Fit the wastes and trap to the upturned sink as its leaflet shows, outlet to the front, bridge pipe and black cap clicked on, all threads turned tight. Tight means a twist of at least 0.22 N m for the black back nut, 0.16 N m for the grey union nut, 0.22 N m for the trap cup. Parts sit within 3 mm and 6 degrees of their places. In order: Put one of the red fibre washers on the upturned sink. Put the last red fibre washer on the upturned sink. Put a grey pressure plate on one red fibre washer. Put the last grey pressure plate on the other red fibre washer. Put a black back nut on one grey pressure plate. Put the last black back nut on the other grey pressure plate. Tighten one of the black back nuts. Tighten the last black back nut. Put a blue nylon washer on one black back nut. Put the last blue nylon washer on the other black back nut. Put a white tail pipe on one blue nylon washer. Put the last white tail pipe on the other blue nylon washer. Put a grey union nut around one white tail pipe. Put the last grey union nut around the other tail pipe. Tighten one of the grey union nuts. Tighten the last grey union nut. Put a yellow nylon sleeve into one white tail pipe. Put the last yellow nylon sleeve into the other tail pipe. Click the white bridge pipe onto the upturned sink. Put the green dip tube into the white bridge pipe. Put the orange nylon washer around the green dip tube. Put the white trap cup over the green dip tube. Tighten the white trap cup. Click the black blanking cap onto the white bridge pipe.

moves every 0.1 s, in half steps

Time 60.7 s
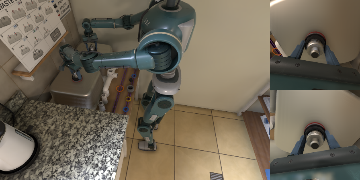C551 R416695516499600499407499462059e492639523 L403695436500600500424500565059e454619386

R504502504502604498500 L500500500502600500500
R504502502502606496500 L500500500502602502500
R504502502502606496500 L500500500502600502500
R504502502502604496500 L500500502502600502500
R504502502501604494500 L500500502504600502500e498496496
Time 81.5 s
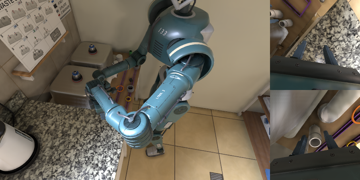C551 R451723412501600500573499569052e511667457 L462682354500600500536500407052e506606297

R500526500
R498512500
R500504500
hold
hold
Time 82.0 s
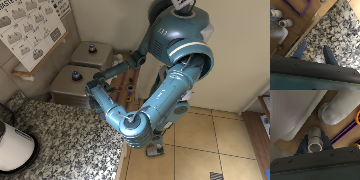C551 R451727412500600500572499569036e511667456 L462682354500600500536500407052e506606297

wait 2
R500480500500502502500 L495488507
R498458502499502506500 L486478517
R497430508497502514500e513510525 L470478543
R496412517498504520500 L458488566500502500500
R491406529498506522500 L452504581
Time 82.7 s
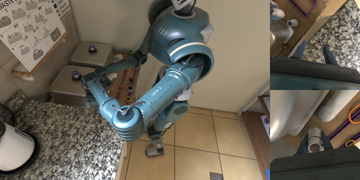C551 R451713413490600499574508567036e514669461 L456678363500600500536500407052e498606304

R484406540498508520500 L452522587500502500500
R473410551498508516500 L460540586
R464416560499508512500 L470554583500502500500
R456426563501508508500 L483570574e469536573
R450432567501508506500 L497582567500502502500
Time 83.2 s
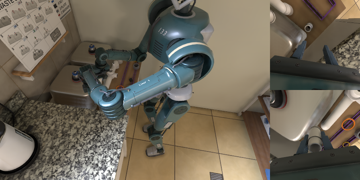C551 R443690427476597498576520561036e512669468 L446690385501600500534500406052e485614325

R447438570500508502500 L509588551
R445446572500508498500e449472529 L516586541
R443452572499508494500 L513568527502502500500
R441458576499510492500 L506548518
R441464578501510486500e441452534 L501524508
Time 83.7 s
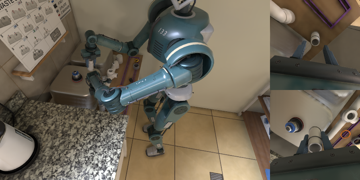C551 R428675447479598500582517555036e498661475 L448709395501600500532500405052e485625336

R443472578500510484500e437440552 L500508502
R448478582498510480500e441436556 L500500500
R456486579498510480500e450440543
R468492563498508482500e465452528
R480498544499506486500
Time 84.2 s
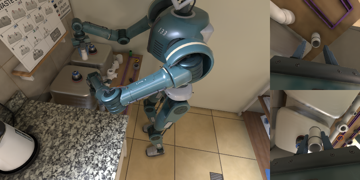C551 R416671467497600500588502548036e484646487 L448710395500600500532500405052e485626337

R490500523
R497500508
hold
hold
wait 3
L498500500
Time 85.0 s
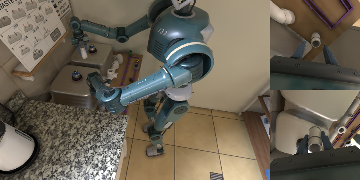C551 R414671471500600500589500547036e482644487 L448710395500600501532500405052e485626337

hold
hold
hold
L502520498
L501540494
L502556496
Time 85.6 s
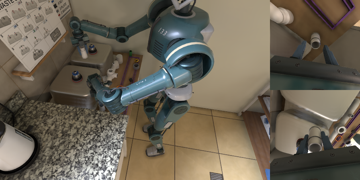C551 R414671471500600500588500547036e482644487 L448714395500600501533500405052e486628338

L500562498
L500558500
L500546500500500502470
L500528500
L500512502
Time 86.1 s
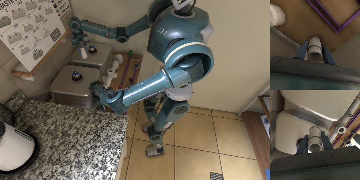C551 R414671470500600500588500547036e482644487 L448728394500600500532500405039e488635343

L500504502
hold
hold
L502486500500500500490e493486493
L500464500500498500490
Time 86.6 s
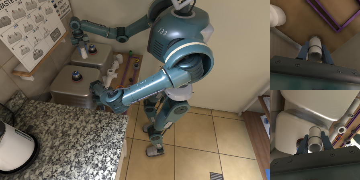C551 R414671471500600500588500547036e483644487 L448726394500600500532500405036e488634343

L498436496500494500490
L499416494500490500500
L497404492500488500500
L495402492500486498500
L491404493500486498500e489446475
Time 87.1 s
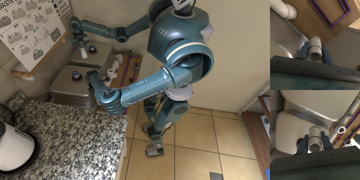C551 R414671470500600500588500547036e482644487 L448702393500600500542500409036e485623334

L487404493500486498500e490444479
L479406494500486498500
L469408493500486500500
L455416492500486500500
L441428492500486500500
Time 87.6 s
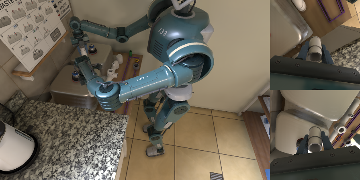C551 R414671470500600500588500547036e482644487 L439678391500600501554501416036e483610330

L429448489500486498500
L426468483500486500500
L438482484500490502500
L458492486498494500500
L479498492498496500500
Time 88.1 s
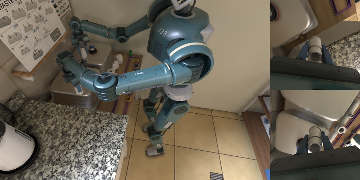C551 R414671471500600500588500547036e482644487 L424671387501600500562500422036e480607338

hold
L498500500500500502500
hold
B501499499
B504496489
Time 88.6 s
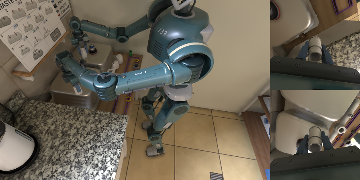C551 R414671471500600500589500546036e482644488 L423671388500600500562500422036e479607339

B508491473
B514486455
B518481444
B519479439
B517481443
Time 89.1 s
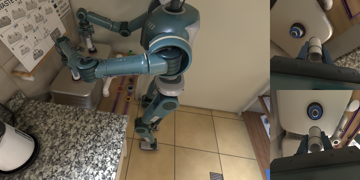C551 R418671506500600500596500529036e487644507 L411671422500600500546500411036e460607360

B514485454
B509491472
hold
L502500496
hold
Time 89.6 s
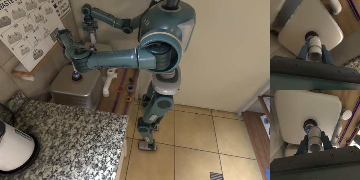C551 R422671518500600500597500522036e492644517 L409671435500600500540500408036e451607374

hold
hold
hold
hold
R485500493 L484500502
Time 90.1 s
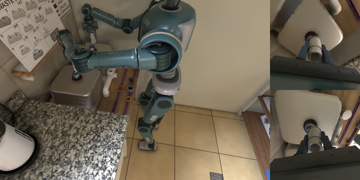C551 R421671518500600500597500522036e492644517 L409671435500600500540500408036e451607374

R473502487 L468502503
R475514486 L470516503
R483526492 L480528502
R491530495 L490530503
R498526498 L496528500
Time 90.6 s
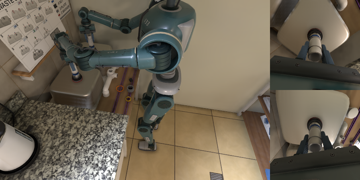C551 R416676516500600500597500522036e489642514 L403677436500600500540500408036e452610380

R500522500 L500526500
R502518502 L500520500
R502512500 L500510500
R500504500
hold
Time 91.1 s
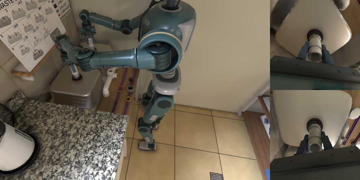C551 R416679516500600500597500522036e490643514 L403680436500600500540500408036e452612381

hold
R500500500500500500514 L500504500500500500514
hold
hold
hold
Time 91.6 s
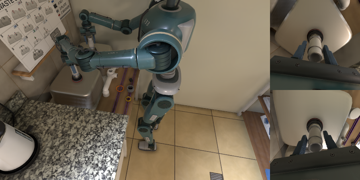C551 R416679516500600500597500522050e489643514 L403680436500600500540500408050e452612381

R500488500 L500488498
R500466500 L500468498
R498442500 L500444500
R498426500e483470512 L500426500
R508434497499502506500e503482530 L508430499
